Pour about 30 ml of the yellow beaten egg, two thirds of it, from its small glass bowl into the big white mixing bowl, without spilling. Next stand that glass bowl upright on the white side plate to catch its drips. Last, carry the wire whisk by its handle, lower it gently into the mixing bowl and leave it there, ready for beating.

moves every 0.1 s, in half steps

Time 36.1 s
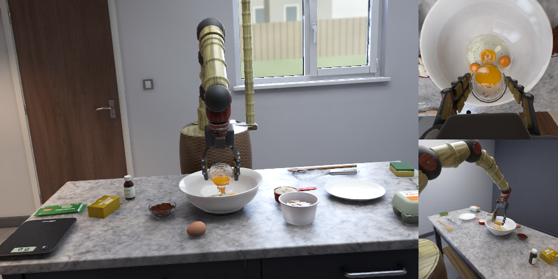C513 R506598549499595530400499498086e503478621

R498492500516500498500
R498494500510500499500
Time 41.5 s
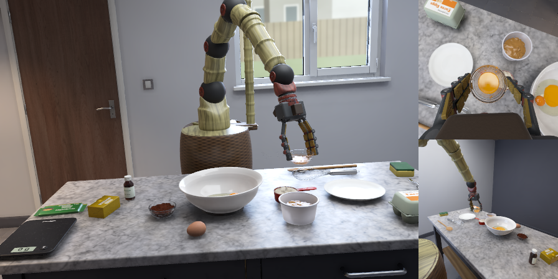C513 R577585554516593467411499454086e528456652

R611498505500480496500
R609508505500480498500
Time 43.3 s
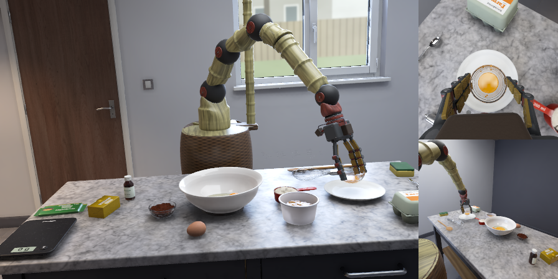C513 R618605556522593470421499439086e552475642

R500508502
R504524500
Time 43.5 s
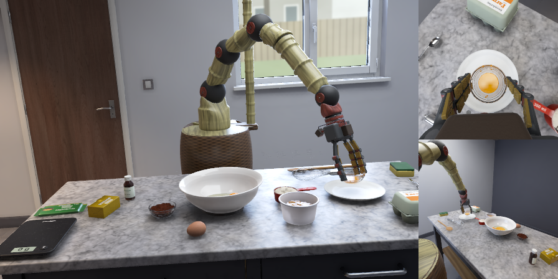C513 R618607556522593470421499439086e552475642

R508536497500502498500
R508534495500502498500
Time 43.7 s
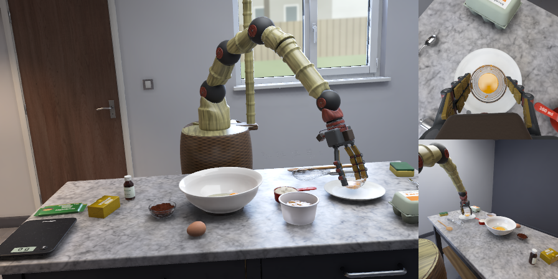C513 R620611555522593470420500440086e554478640

R504524498
R498514502
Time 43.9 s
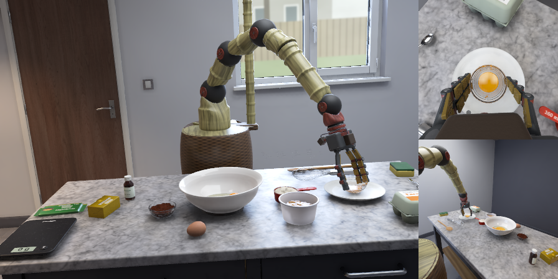C513 R620614554522593470420500440086e555481639

R498506502
R496504502
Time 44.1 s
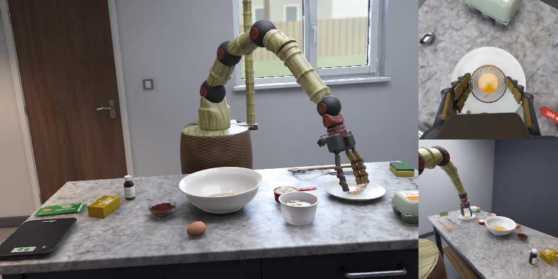C513 R620615554523593470420500440086e555481639

R498502502
hold
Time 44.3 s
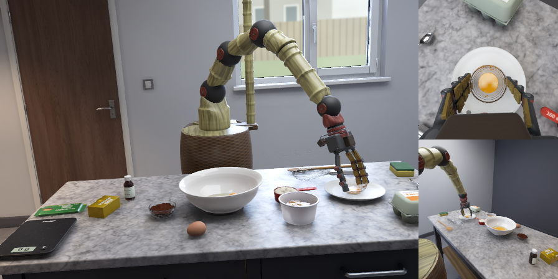C513 R620615554523593470420500440086e555482639

hold
R498502502500500500521
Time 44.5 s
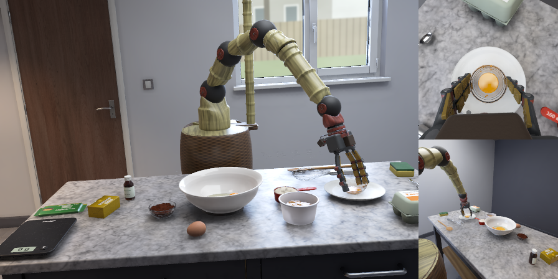C513 R620615554523593470420500440086e555482639

hold
hold
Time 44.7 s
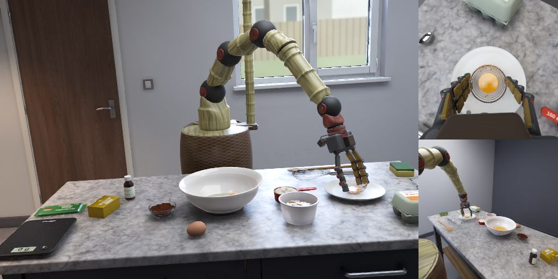C513 R620616555522593470420500440090e555482639

hold
hold
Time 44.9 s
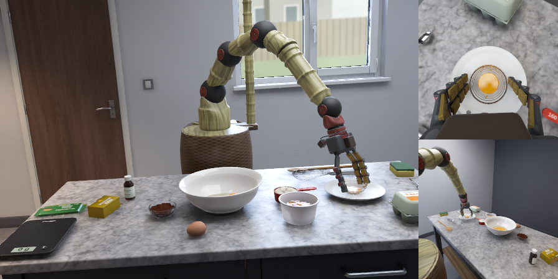C513 R620616554522593470420500440104e555482638

hold
hold
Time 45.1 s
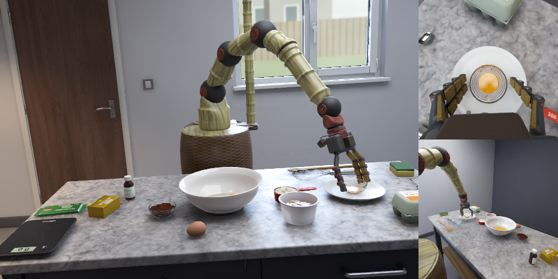C513 R620616555522593470420500440107e555482639

hold
hold
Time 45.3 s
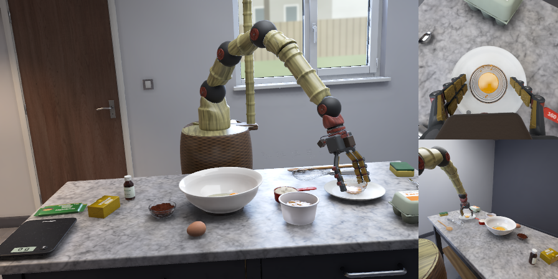C513 R620616555522593470420500440107e555482639

hold
R498478502
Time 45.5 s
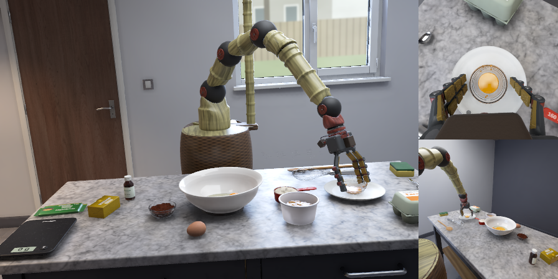C513 R620616554522593470420500440107e555482639

R498454502
R499422506500498500500
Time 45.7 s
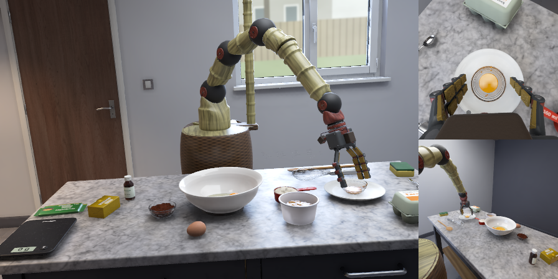C513 R620610554523593470420500440107e554480640

R499406514502494502494
R503416532503482506500
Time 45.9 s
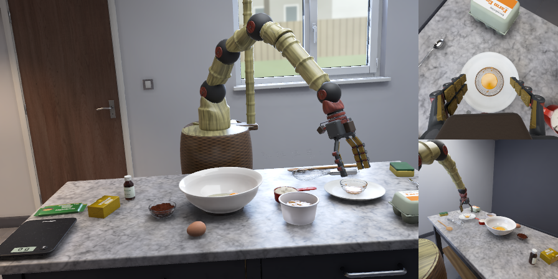C513 R620601556523593471422499437107e552474643

R507444548505470510488
R510474557505464514500
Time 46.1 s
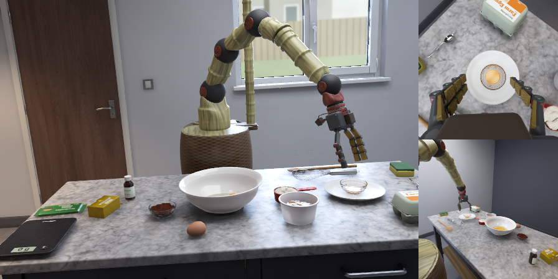C513 R621596561522594475430497429107e551471646

R512490559507462513482
R512498561507462513500
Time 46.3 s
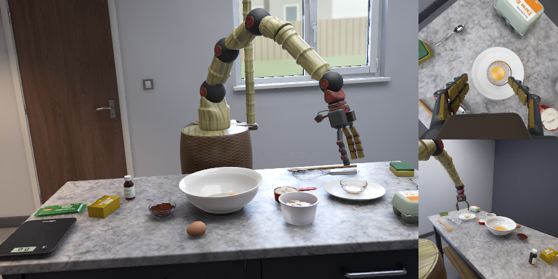C513 R623596567521596480441496420096e552469648

R510498561505462512484
R508496561505462512500
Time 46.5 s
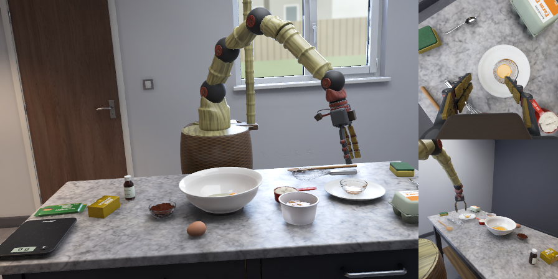C513 R624596573519597484452494412084e553468649

R508496561507462513494
R510496559507464513500
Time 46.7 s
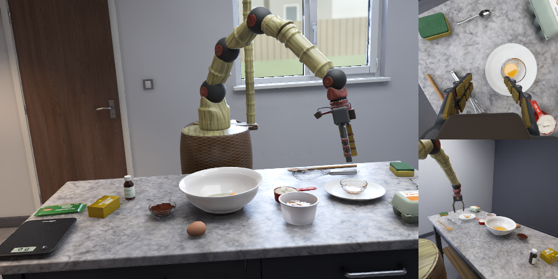C513 R625596579516598488465494407078e554468651

R510498559505464514491
R510498561505462512500
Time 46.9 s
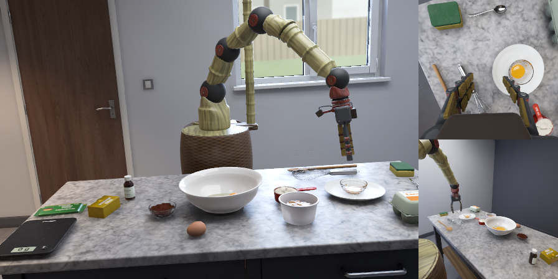C513 R626596585512599491477494403072e555468653

R508496561505462512491
R508496561507462513500
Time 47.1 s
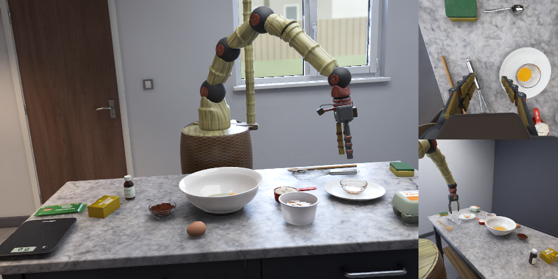C513 R627596591509599495491495401066e557467655

R508496560505464514492
R510498557505464512500
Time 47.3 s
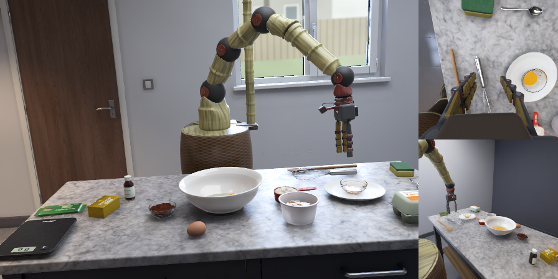C513 R628596597505600497504497400061e559467657

R509504551505468510497
R504516538505478508500
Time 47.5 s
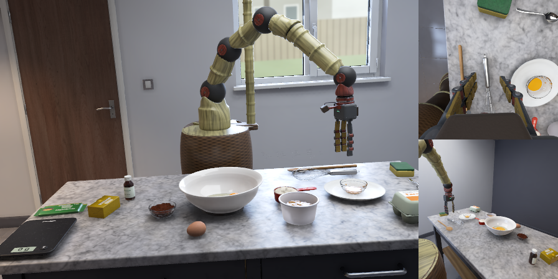C513 R629597602502600499515499401060e560467658

R500528520502488504500
R499522508
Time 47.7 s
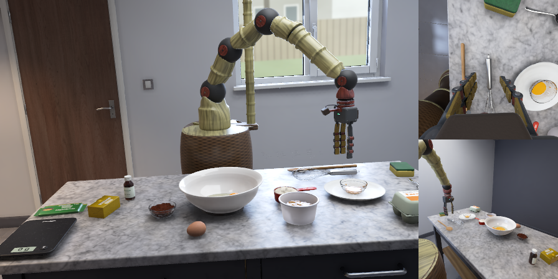C513 R629601604500600500519500402060e562469658

hold
R498496502500500500500
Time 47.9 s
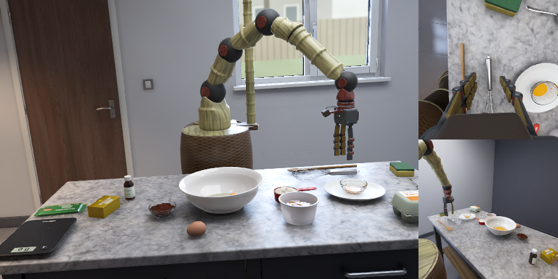C513 R629601604500600500519500402060e563469658

hold
hold
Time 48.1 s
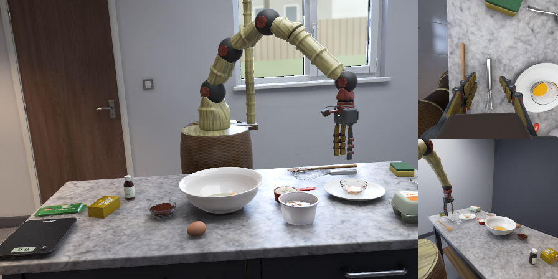C513 R629601604500600500519500402060e563469658

R498508502500500500496
R500522500500502500487
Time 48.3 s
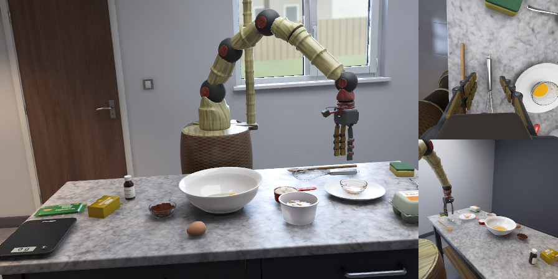C513 R629602604500600500519500402060e563470658

R502542500
R504552498500504500486
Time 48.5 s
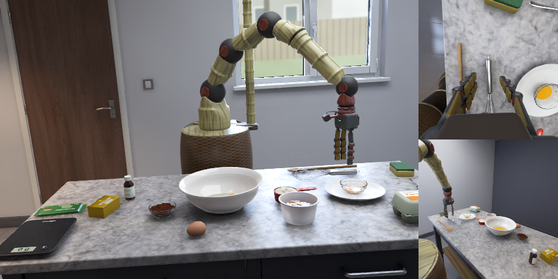C513 R630608603500600500518500402060e564472657

R500554500
R498546500
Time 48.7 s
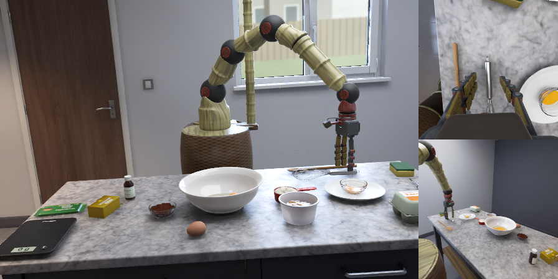C513 R630613603499600501517501401058e567476655

R496536502
R496526504
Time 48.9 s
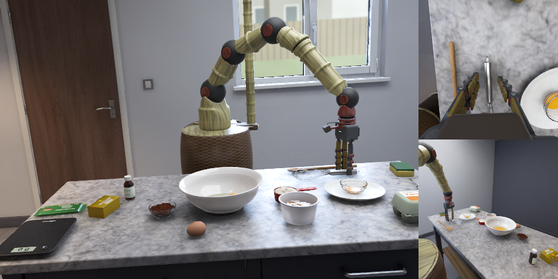C513 R630617603500600501517501401045e568478654

R498512502
hold
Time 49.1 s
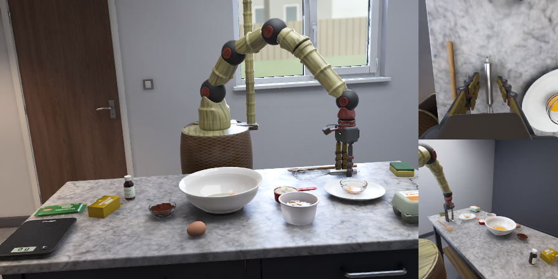C513 R630619603500600500517500401046e568479653

hold
R498496502500500500463
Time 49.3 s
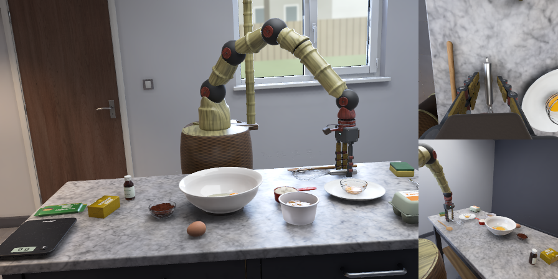C513 R630619603500600500517500401046e568479653

Re509502493
hold
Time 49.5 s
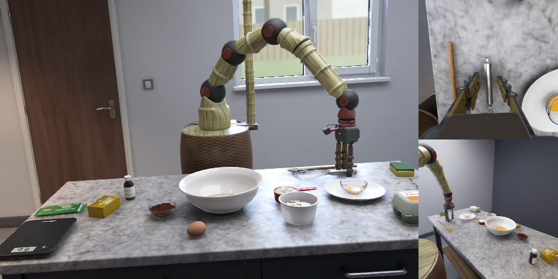C513 R630619603500600501517501401043e569479653

hold
hold
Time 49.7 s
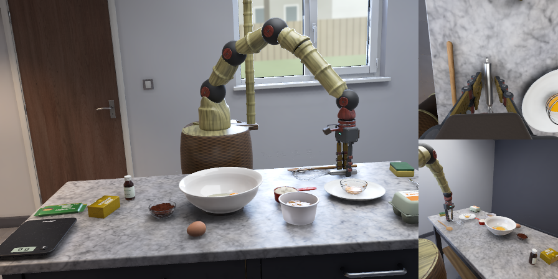C513 R630619603500600500517501401029e569479653

hold
hold
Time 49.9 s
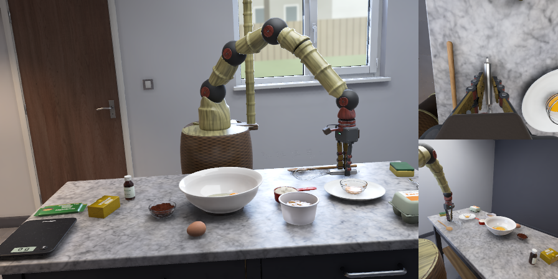C513 R630619603500600500517501401020e569479653

hold
hold
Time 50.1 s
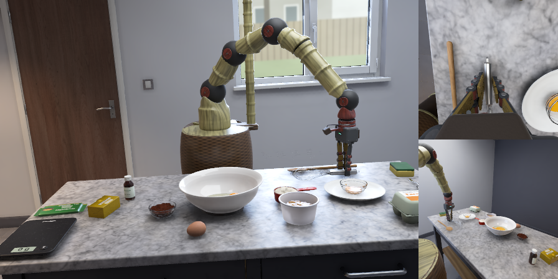C513 R630619603500600500517501401019e569479653

hold
hold
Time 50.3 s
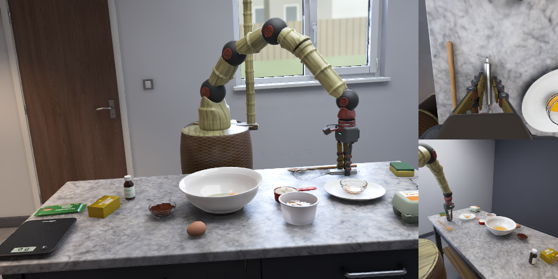C513 R630619603500600500517501401019e569479653

hold
R498478502
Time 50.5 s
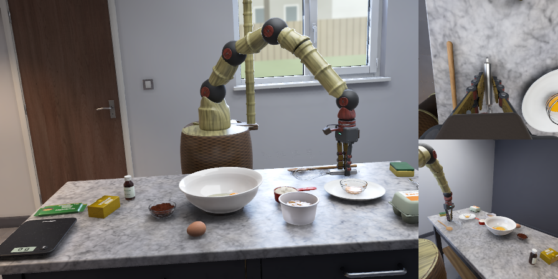C513 R630619603500600501517501401019e569479653

R498456502
R498424502
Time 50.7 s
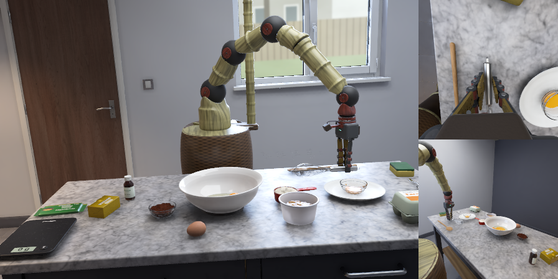C513 R630614603500600500517500401019e568477654

R494404503500500500500
R486388499500498498500
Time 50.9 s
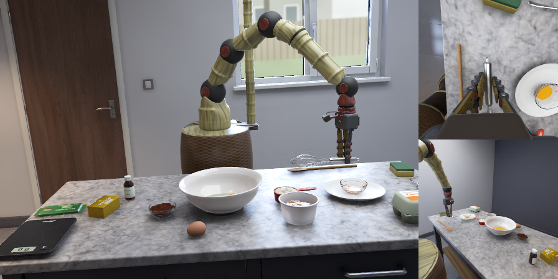C513 R630604603500600500517500401019e565472656

R473388495502494498500
R448404485504488496500
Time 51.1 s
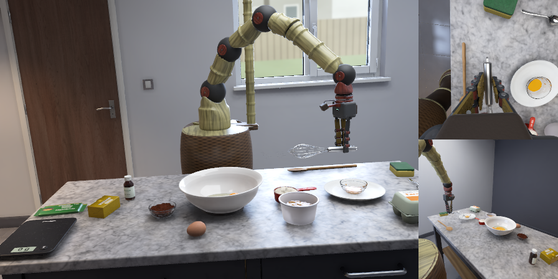C513 R627592602502600500519500402019e560466659

R423426477505484493500
R403450469507482491500
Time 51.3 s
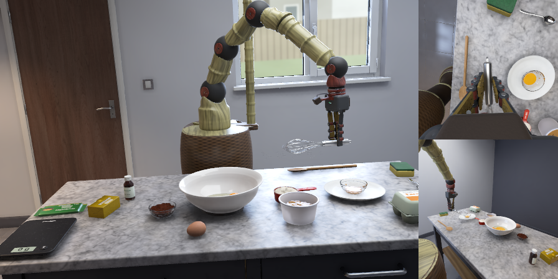C513 R618586599505600502525501403019e553460660

R392464468507480489500
R390476469507478489500
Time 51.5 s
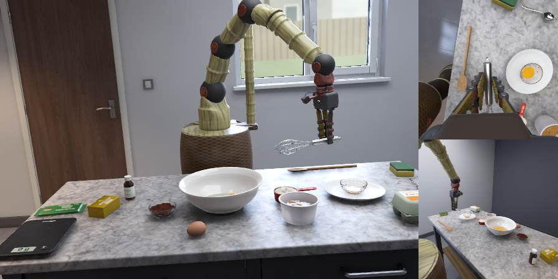C513 R607583595509599506533503405019e545457659

R392476468507476489500
R392476468507476491500
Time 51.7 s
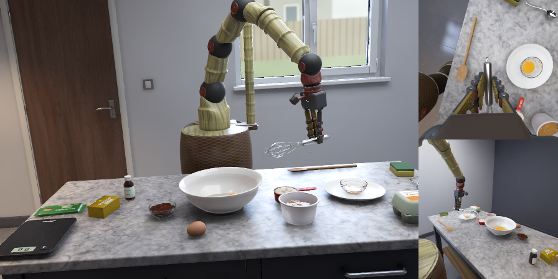C513 R596581592512599509541504409019e539455658

R392476468507478489500
R390478469507478489500
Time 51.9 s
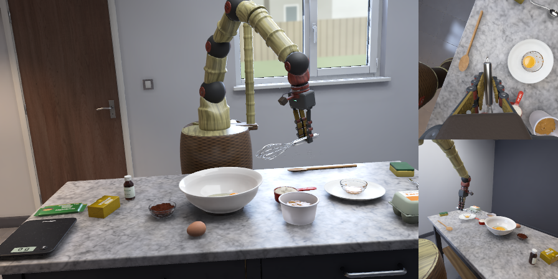C513 R585579588516598513548504412019e532453656

R390478469507478489500
R390478469505478491500
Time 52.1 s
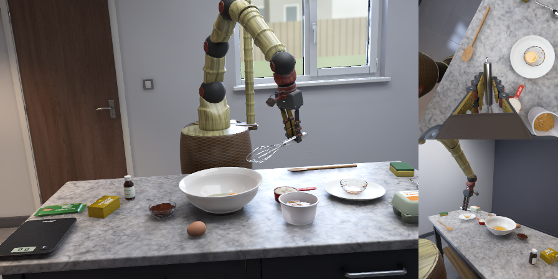C513 R574577585519597517555504416019e527453654

R392478468505478489500
R390478469507476489500
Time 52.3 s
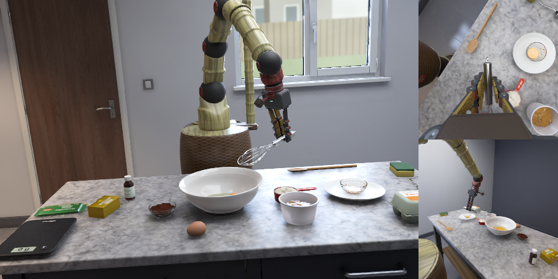C513 R563575581521596520561503421019e521453652

R390478469507476489500
R392478468507478491500
